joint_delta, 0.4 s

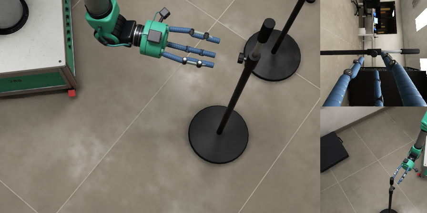R joints -51 45 51 72 -18 -76 53, 523 754 836, 36 93 -3, -60 26 76, 64. Torso joints 166. Camera 1028 560 1959, -31 3 -95, 12 99 -1

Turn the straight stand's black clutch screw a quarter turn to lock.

R493525492471507491510500
